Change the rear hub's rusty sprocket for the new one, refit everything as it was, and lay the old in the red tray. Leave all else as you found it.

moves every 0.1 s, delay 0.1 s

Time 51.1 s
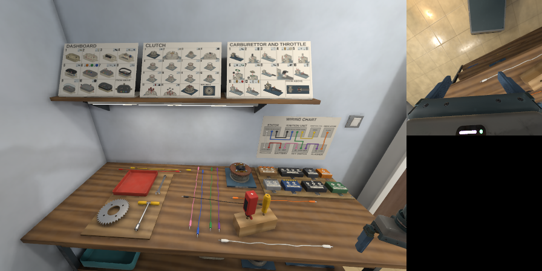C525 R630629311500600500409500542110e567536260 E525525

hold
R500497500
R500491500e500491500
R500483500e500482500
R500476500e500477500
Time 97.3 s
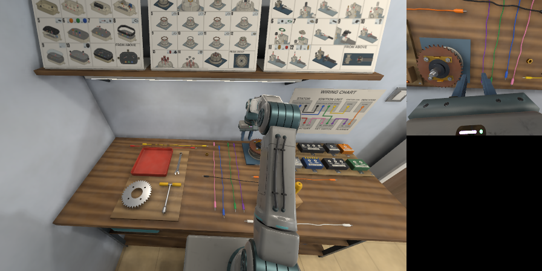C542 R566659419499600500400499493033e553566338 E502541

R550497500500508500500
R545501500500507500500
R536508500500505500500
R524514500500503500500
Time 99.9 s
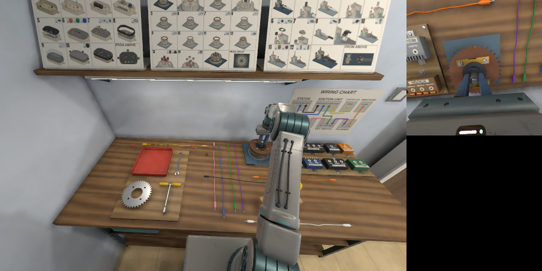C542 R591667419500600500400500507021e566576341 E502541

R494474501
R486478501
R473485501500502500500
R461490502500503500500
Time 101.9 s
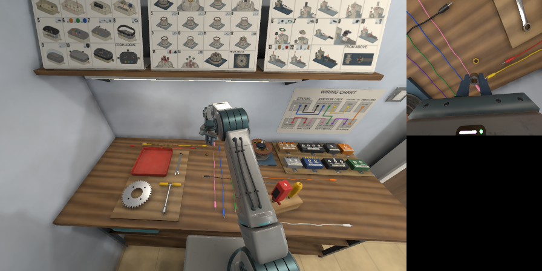C542 R505673420500600500412500548021e520575343 E502541

R466533499500505500500
R473533499500504500500
R484528499
R493522499501501501500
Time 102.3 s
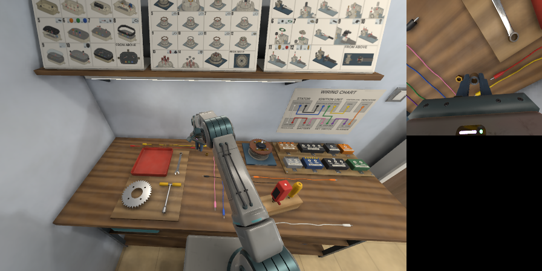C542 R490687419500600500417500555021e510585345 E502541

R498515500
R500511500
R500506500
hold
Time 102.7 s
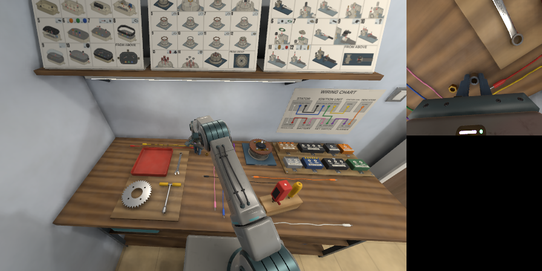C542 R488695419499600500417499556021e509590347 E502541

hold
R500502499499500499515
hold
R500501500500500500500
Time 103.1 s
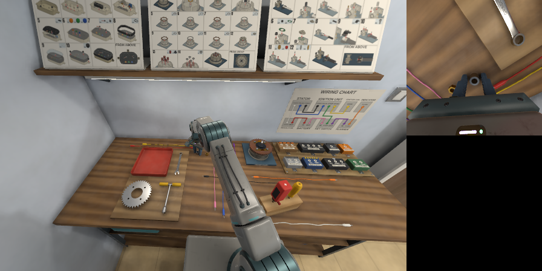C542 R487695419500600500417500556036e509590347 E502541

hold
R501495500
R500488500
R503479500
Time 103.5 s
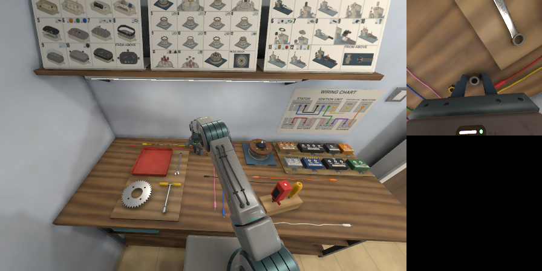C542 R488694419500600500417500556036e509590347 E502541

R508471500
R517466501500501500514
R528465501500503500500
R538467501499504500500
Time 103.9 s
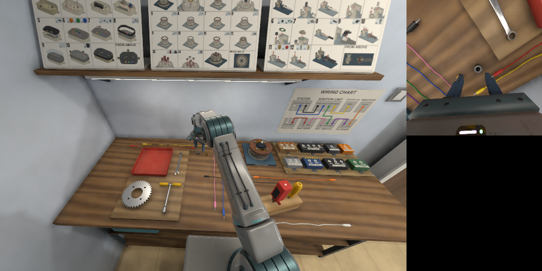C542 R493682419500600500418500557050e511582344 E502541

R544471500499504500500
R547475501500505500500
R548478500500506500500
R549481500500506500500
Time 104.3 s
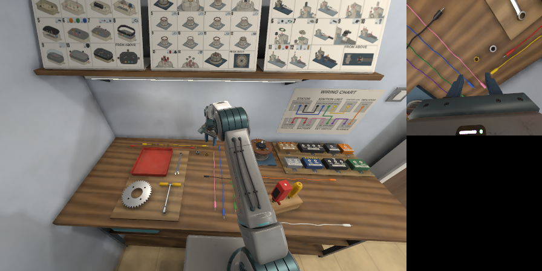C542 R511670420500600500422500563050e521573342 E502541

R550483500500507500500
R550484500500507500500
R551485500500508500500
R551488499499508500500
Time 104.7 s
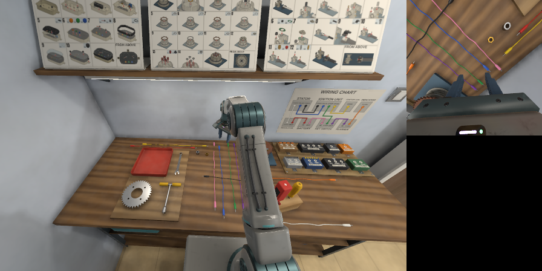C542 R533662420499600501429499570050e530568340 E502541

R551489500499508500500
R551490499500508500500
R552491498500507499500
R553493498500507499500
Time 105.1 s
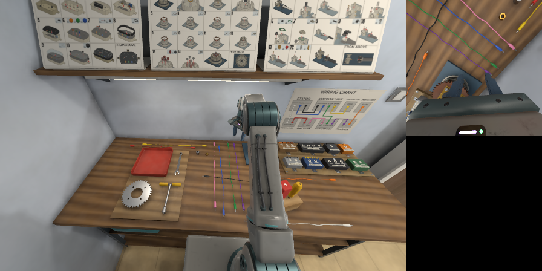C542 R555658420499600500438500578050e540567340 E502541

R552496498500506500500
R552499498500506500500
R551501497500505500500
R546506498500504500500
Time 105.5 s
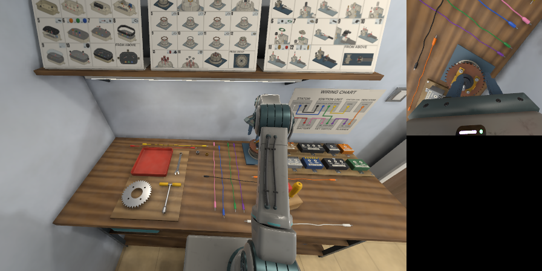C542 R577656420500600500445500584050e551569340 E502541

R537512498500503500500
R524519498
R511525499
R503528500
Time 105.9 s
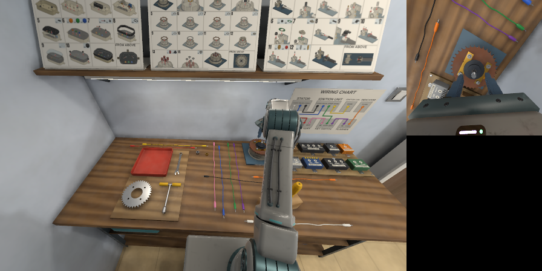C542 R590661419499600500448500585050e559574342 E502541

R500527500
R500522500
R500516500
R500510500
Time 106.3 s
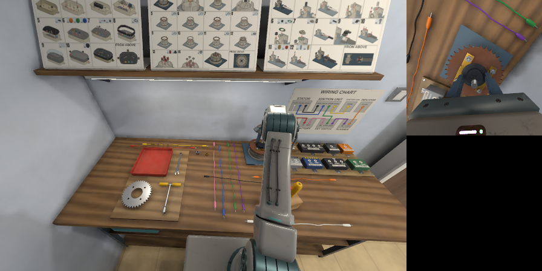C542 R591672419500600500448500585050e560579344 E502541

R500504500
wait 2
R500502500
R500500500500500500460
R500500500500500500460
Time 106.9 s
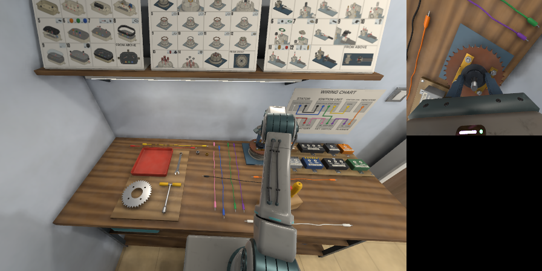C542 R591674420500600500448500585050e561580345 E502541

R500500500500501500460
hold
R500498500
R500490500
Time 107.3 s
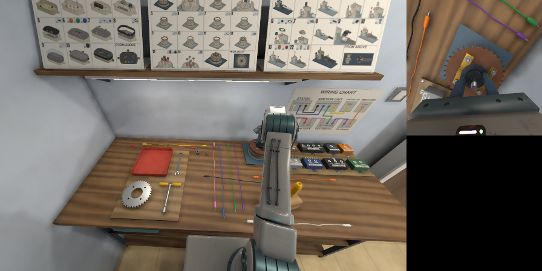C542 R591674419500600500448499586039e560580345 E502541

R500481500
R500476499
R500479500
R500476500
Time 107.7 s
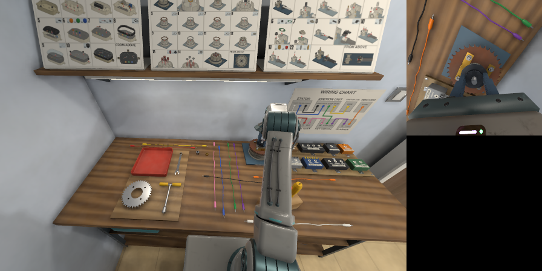C542 R591668419500600501449499586039e560577343 E502541

R498472500
R489474499
R478480498499501500500
R464488496499503500500
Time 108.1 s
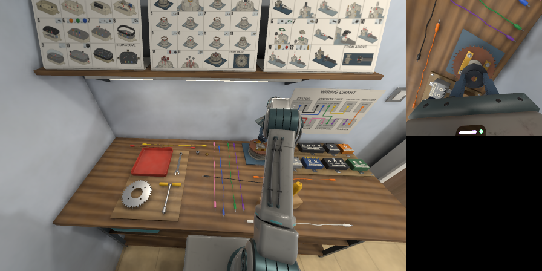C542 R589657419500600501449499586039e558572341 E502541

R454493496500505500500
R448498495500507500500
R447501494500509500500
R447505493500510500500
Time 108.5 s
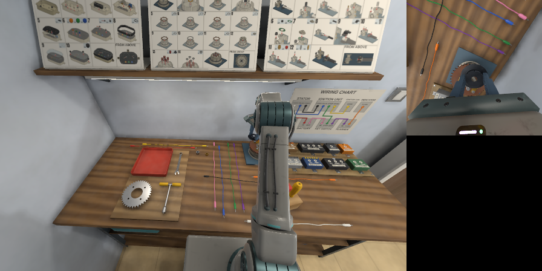C542 R571654417500600500455500589039e548565338 E502541

R447506492500511500500
R447508492500512500500
R447510492500512500500
R448512491500513500500
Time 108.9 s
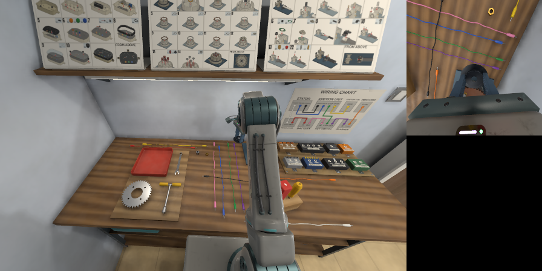C542 R551656414500600500468500595039e535561335 E502541

R449513491500513500500
R449514490500513500500
R450515490500514500500
R451517490500513500500
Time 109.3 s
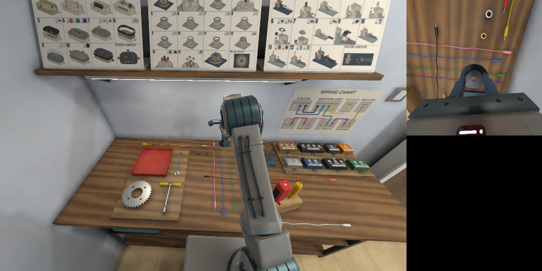C542 R529661410500600500486500599039e523560333 E502541

R451519490500512501500
R451522489500512501500
R453524489500511500500
R455527489500510500500
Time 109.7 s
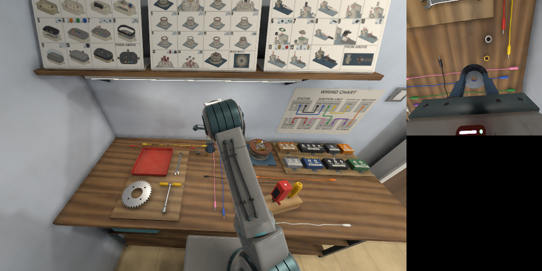C542 R508669405500600500506500600039e511563331 E502541

R459530490500509500500
R466534491501507500500
R474535493501505500500
R485530496500503501500
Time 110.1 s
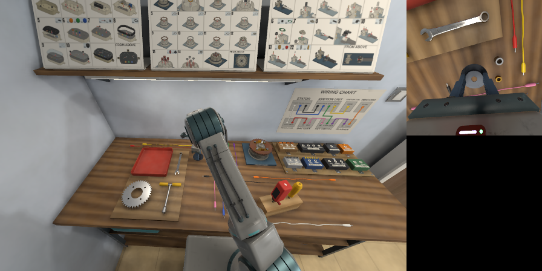C542 R490681400500600500520500598039e499570332 E502541

R494522499500502501500
R500515500
R500511499
R500506500
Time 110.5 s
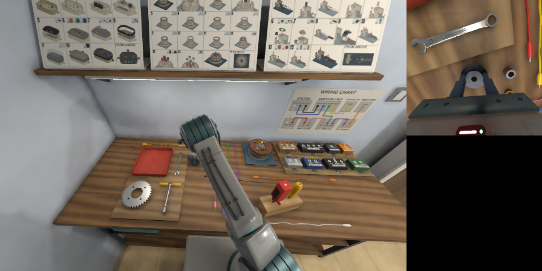C542 R484694399499600500525500597039e496576334 E502541

hold
hold
hold
R500501499
hold
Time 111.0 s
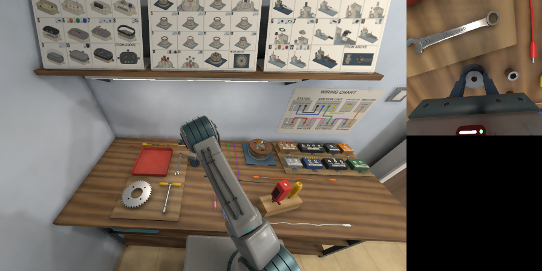C542 R484695399499600500525500597039e496577335 E502541

R500501500
hold
hold
R500501500500500499510
hold
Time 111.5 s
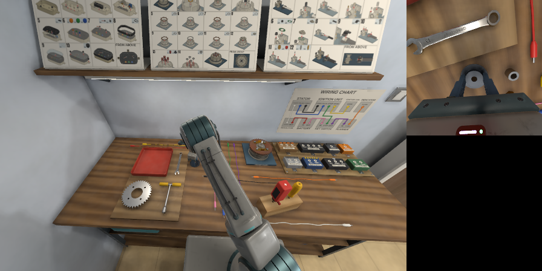C542 R484695399499600500525500597042e496578335 E502541

hold
hold
R501497500
R501490500
R505479501500500500470
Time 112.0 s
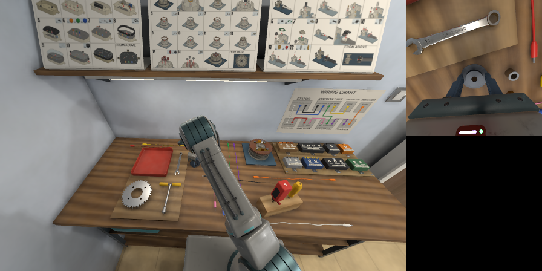C542 R484695399500600500525500597049e495577334 E502541

R512469502500501500500
R521464504
R530463505500502500500
R537465506500503500500
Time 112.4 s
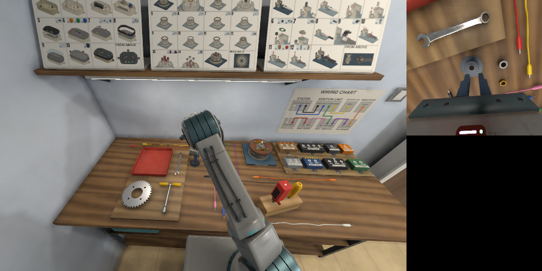C542 R489684400500600500525500597019e499570331 E502541

R542467507500503500500
R544470507499503500500
R545472507499504500500
R546475507500505500500
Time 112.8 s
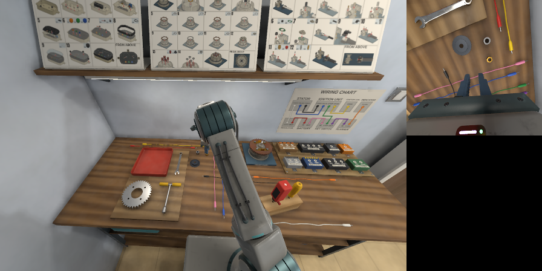C542 R503671403500600501529499596019e508562329 E502541

R547476506500505500500
R548479506500505500500
R549481506500506500500
R550483506500506500500
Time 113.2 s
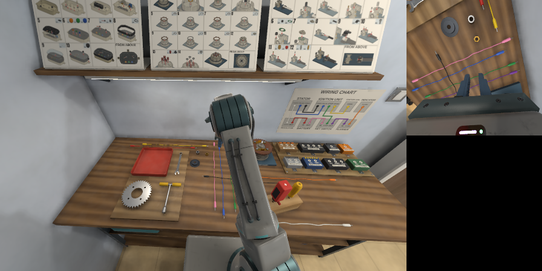C542 R526659406500600500536500593019e518558329 E502541

R551485506500505500500
R552488505500505500500
R552492504500505500500
R552496504500505500500
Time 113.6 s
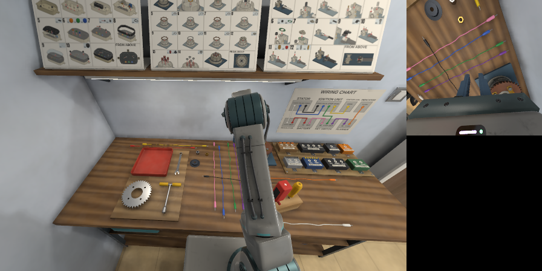C542 R547653409500600500544500590019e528557331 E502541

R552501504500505500500
R550509504500504500500
R547517503500503500500
R538527502500503499500
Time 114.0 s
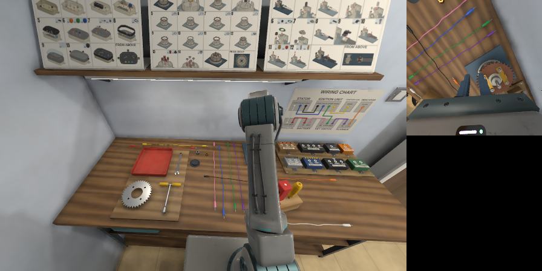C542 R567652411499600500550500587019e538561336 E502541

R527534501500503499500
R516535501500502500500
R508530500
R503523500
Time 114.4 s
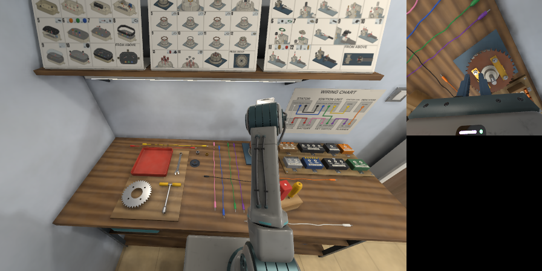C542 R582666412500600500553501585019e546570341 E502541

R500517500
R499510500
hold
R500500500
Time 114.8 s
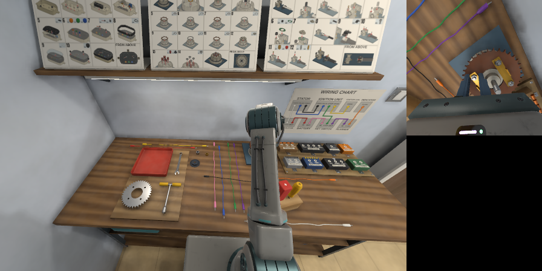C542 R583674412500600500554500584019e547573344 E502541

R500500500
hold
R500500500500499500480
R500500500500497500500
R500500500500490500500
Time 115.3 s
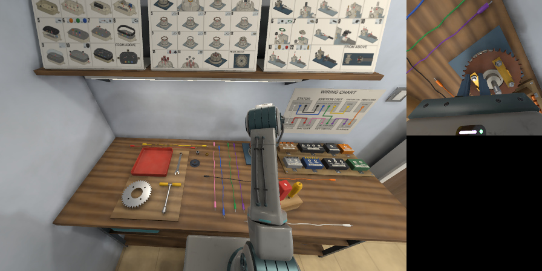C542 R583674412500600500553500585012e547573344 E502541

R500500500500479500500
R500500500500467500500
R500500500500455500500
R500500500500448500500
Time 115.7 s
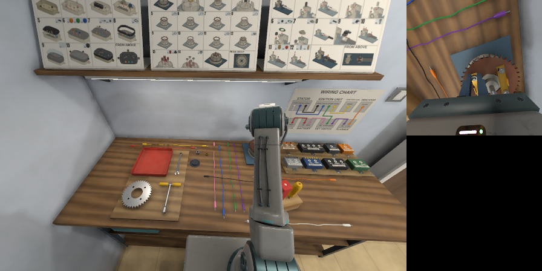C542 R583674412500600500518500598012e549573343 E502541

R500500500500446500500
R500500500500446501500
R500500500500446501500
R500500500500446501500
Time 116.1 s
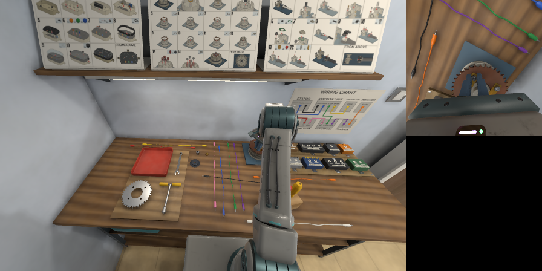C542 R583674412500600500442500581012e555571341 E502541

R500500501500446500500
R500500501500446500500
R500500501500446500500
R500500501500446500500
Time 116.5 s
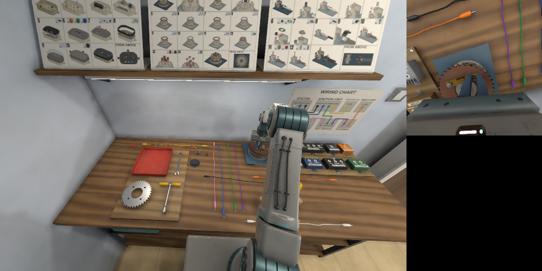C542 R583674412500600500401500515012e562570339 E502541

R500500501500446501500
R499500501500446501500
R499500501500446501500
R499500501500446500500
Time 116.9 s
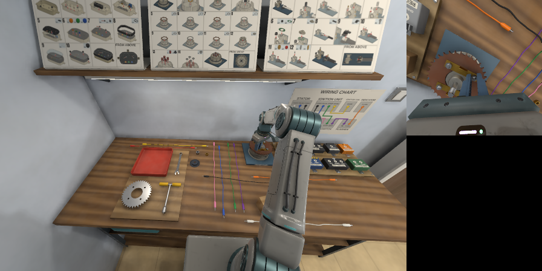C542 R583674412500600500421500439012e568571337 E502541

R499500501500446500500
R499500500500446501500
R499500500500446501500
R499500500500446501500
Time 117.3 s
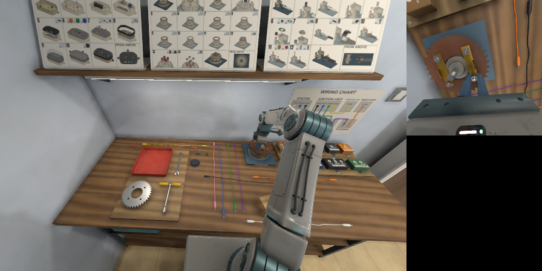C542 R583674412500600500479500402012e575572335 E502541

R499500500500446501500
R499500500500446500500
R499500500500446500500
R499500500499458501500
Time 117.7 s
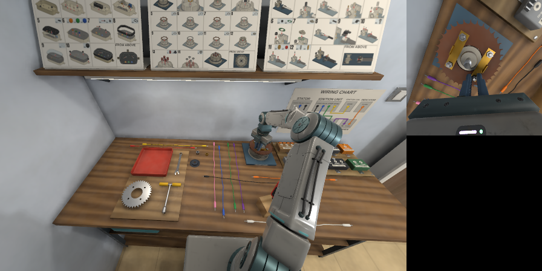C542 R583674412500600500563500423012e581574333 E502541

R499500500499479501500
hold
hold
R499500500500502500510
